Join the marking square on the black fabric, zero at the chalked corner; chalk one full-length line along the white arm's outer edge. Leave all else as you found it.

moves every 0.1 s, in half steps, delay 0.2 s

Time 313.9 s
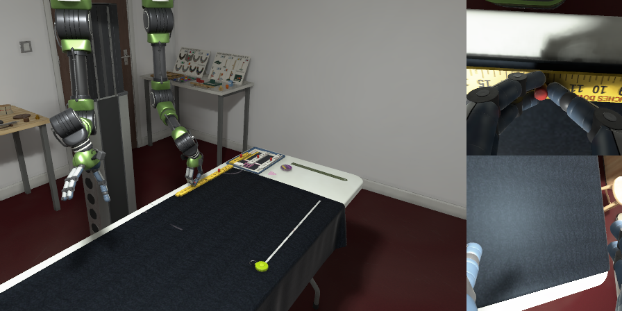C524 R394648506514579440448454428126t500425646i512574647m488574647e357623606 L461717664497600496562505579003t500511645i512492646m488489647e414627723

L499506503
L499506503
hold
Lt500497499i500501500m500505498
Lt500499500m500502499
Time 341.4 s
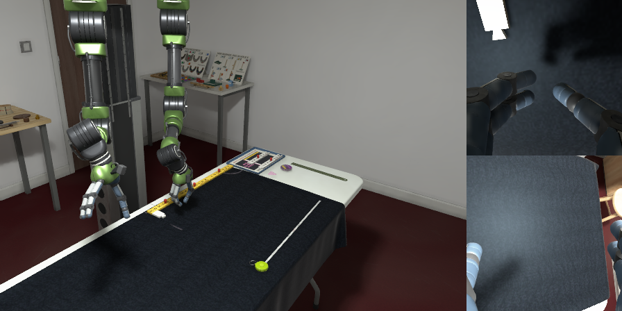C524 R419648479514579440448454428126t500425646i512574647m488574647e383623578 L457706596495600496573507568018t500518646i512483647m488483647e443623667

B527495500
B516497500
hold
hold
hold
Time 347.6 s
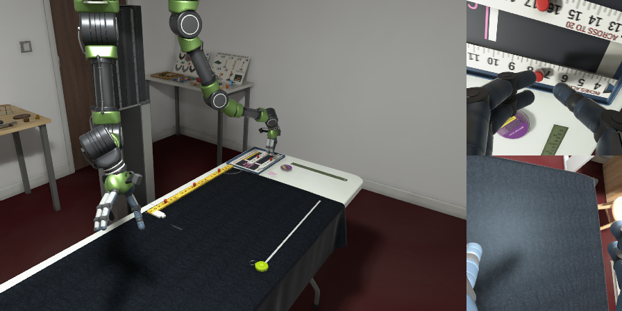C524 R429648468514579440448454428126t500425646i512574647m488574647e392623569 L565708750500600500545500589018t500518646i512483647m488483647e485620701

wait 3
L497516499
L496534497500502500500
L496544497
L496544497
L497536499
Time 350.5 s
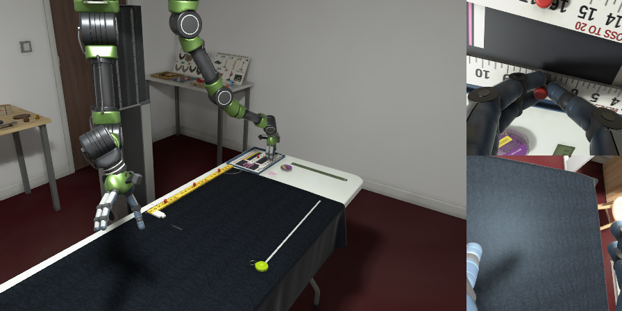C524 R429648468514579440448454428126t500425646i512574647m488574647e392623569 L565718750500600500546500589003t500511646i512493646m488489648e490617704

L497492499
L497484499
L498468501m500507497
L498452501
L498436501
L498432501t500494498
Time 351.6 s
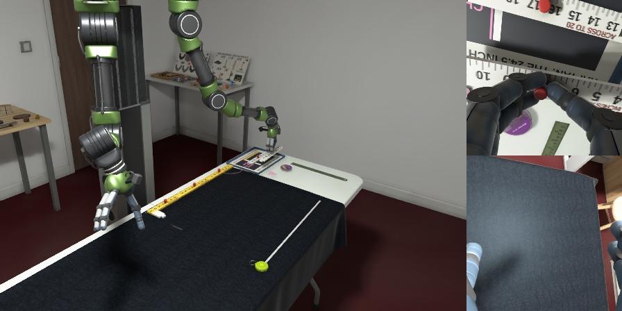C524 R429648468514579440448454428126t500425646i512574647m488574647e392623569 L565705750500600500546500589002t500510646i512493646m488489647e483620700

L499496485500492500500
L500494467500484500500
L502494439500474500500
L503496419500466500500
L504496396500460500500
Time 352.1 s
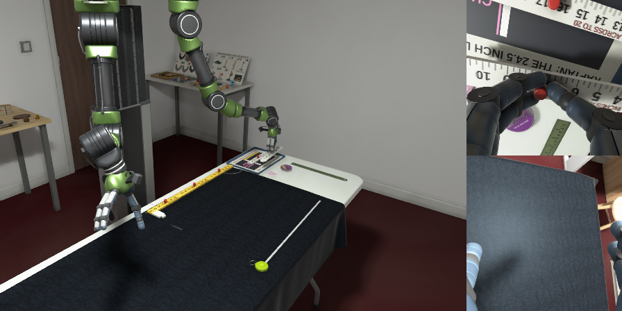C524 R429648468514579440448454428126t500425646i512574647m488574647e392623569 L565705747500600500541500591002t500510646i512493646m488489647e483621699

L505498380500456500500
L504498369500456500500
L503498363500458500500
L501498362498462501500
L497498359498466501500
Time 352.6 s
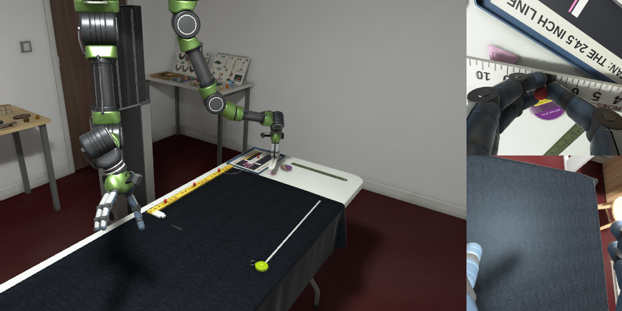C524 R429648468514579440448454428126t500425646i512574647m488574647e392623569 L566705724500600500514500599002t500510646i512493646m488489647e483621692

L494498361498470501500
L489498361498472501500
L485498361498474501500
L478498362498476501500
L472498363498478501500i500501500
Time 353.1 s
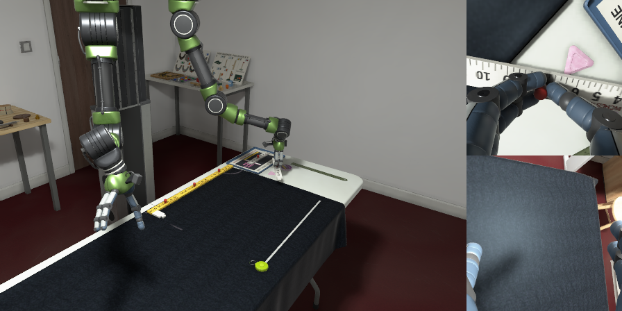C524 R429648468514579440448454428126t500425646i512574647m488574647e392623569 L566705693501600500488500599002t500510646i512493646m488489647e486620682

L469498364498478501500
L462498365497480499500
L457498368497480499500
L449498369498482501500
L443498372498482501500
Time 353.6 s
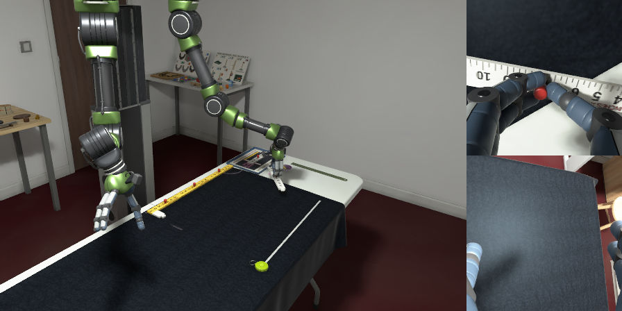C524 R429648468514579440448454428126t500425646i512574647m488574647e392623569 L561705667501600500475500597002t500510646i512493646m488489647e487620675

L438498374498484501500
L433498379498484501500
L426498382496484502500
L421498385496484502500
L414498390496484500500
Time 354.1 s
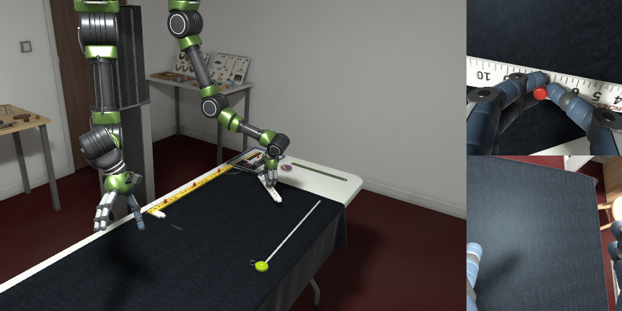C524 R429648468514579440448454428126t500425646i512574647m488574647e392623569 L549705641502600500463500593002t500510646i512493646m488489647e485619666

L408498395495484498500
L402496401490486494500
L396492408485486492500
L391490415482486491500
L386490419480484492500
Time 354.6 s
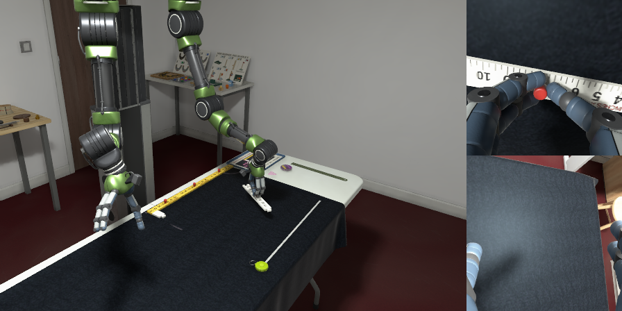C524 R429648468514579440448454428126t500425646i512574647m488574647e392623569 L531704618504600498453504588002t500510646i512493646m488489647e479620660

L382492425482482495500
L379494432486480498500
L376496440491478504500
L372498446495476507500
L369502454501476511500
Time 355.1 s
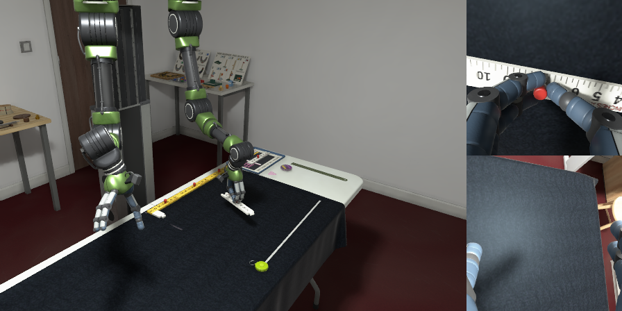C524 R429648468514579440448454428126t500425646i512574647m488574647e392623569 L508703601510599488443516581002t500510646i512493646m488489647e466623663

L367504462505476511500
L365506472512476512500
L362508480515476513500
L362506490514474511500
L363504501509472509500
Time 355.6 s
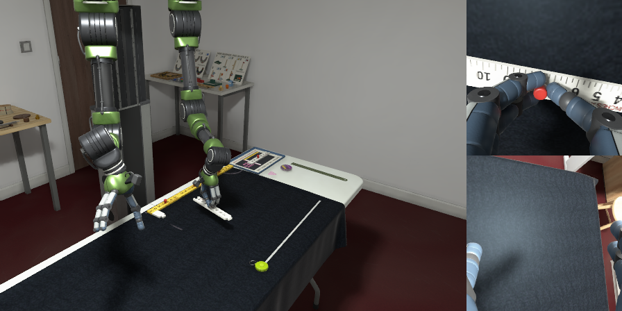C524 R429648468514579440448454428126t500425646i512574647m488574647e392623569 L481704592506600494429509570002t500510646i512493646m488489647e460624662

L373504512504470505500
L387506518502470504500
L412514520499474503500
L438522519498480501500
L466520512498488501500
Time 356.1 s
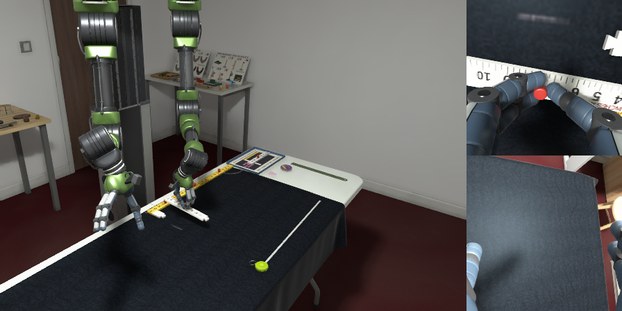C524 R429648468514579440448454428126t500425646i512574647m488574647e392623569 L454705593503600501416502554002t500510646i512493646m488489647e454625666

hold
hold
hold
L499498503
hold
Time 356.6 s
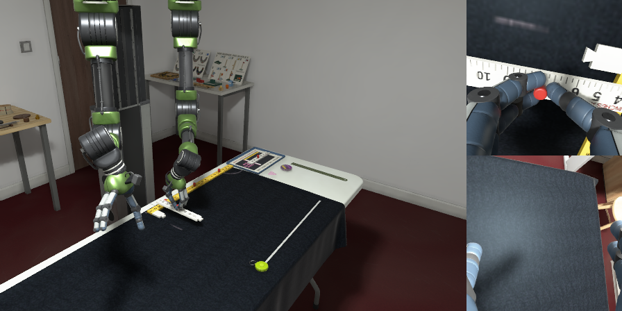C524 R429648468514579440448454428126t500425646i512574647m488574647e392623569 L449708594503600500413502550002t500510646i512493646m488489647e453626667

L504502489498500501500
L514512464
L523522442496500500500
L530528433
L526528439
L521522455
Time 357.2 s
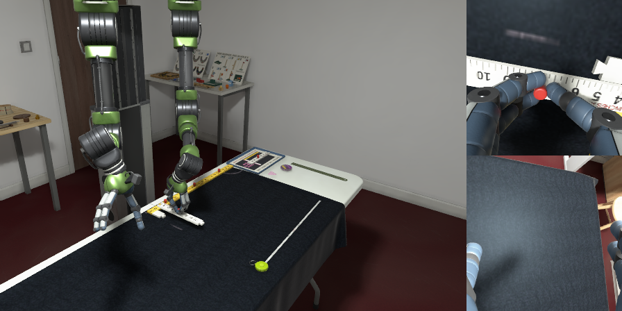C524 R429648468514579440448454428126t500425646i512574647m488574647e392623569 L452710588502600499413502549002t500510646i512493646m488489647e454624662

L513514472
hold
hold
hold
hold
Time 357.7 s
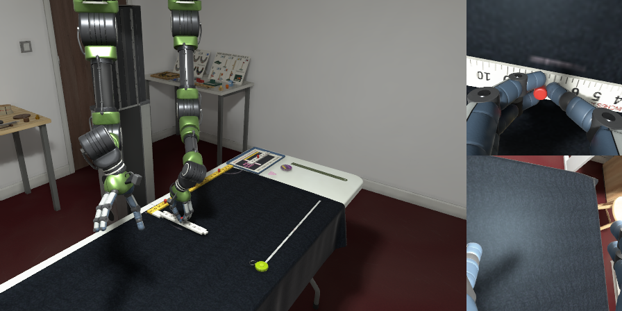C524 R429648468514579440448454428126t500425646i512574647m488574647e392623569 L455714580502600498413503549002t500510646i512493646m488489647e456620650

hold
hold
hold
L501500502
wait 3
L499500503
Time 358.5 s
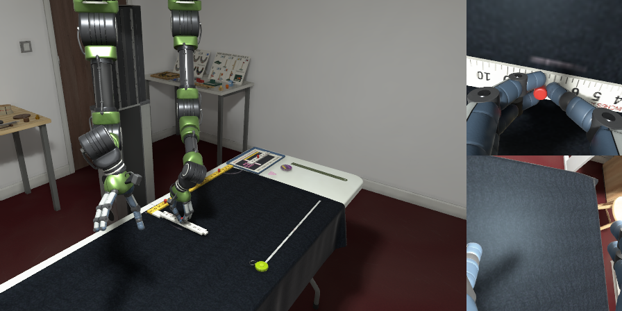C524 R429648468514579440448454428126t500425646i512574647m488574647e392623569 L455715580502600498413503549002t500510646i512493646m488489647e457620649

L499502503498502501500
L498504501
L500504500i500501500m500509497
hold
L503502501
L502500504
L501500506
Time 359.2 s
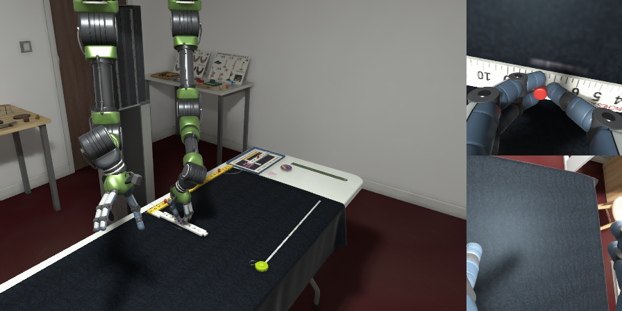C524 R429648468514579440448454428126t500425646i512574647m488574647e392623569 L455716580502600498414503550002t500510646i512493646m488489648e457620648

L498500505
L495500504
L496500502
L498500501
L500500500
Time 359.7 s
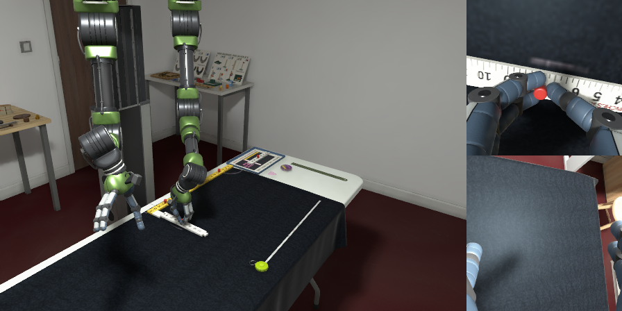C524 R429648468514579440448454428126t500425646i512574647m488574647e392623569 L455716580502600498414503550002t500510646i512493646m488489648e457620649

L501500502
hold
hold
hold
hold
L500498504
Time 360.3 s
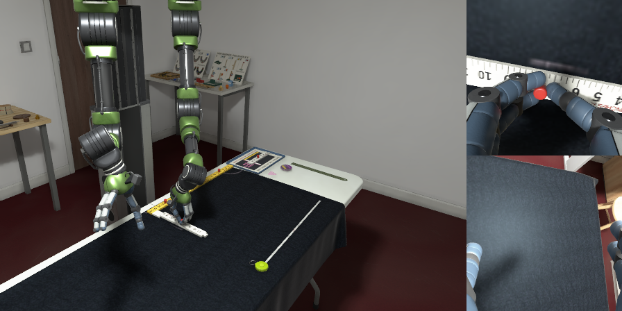C524 R429648468514579440448454428126t500425646i512574647m488574647e392623569 L455716580502600498414503550002t500510646i512493647m488489648e457620648

hold
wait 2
L500482504
L497464508
L492448520
L484446536
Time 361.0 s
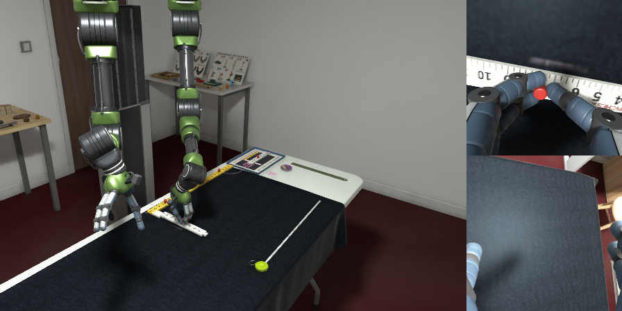C524 R429648468514579440448454428126t500425646i512574647m488574647e392623569 L455715581502600498414503550002t500510646i512493647m488489648e457620649

L477458553
L471476565
L474490561
L478496551
L486498531
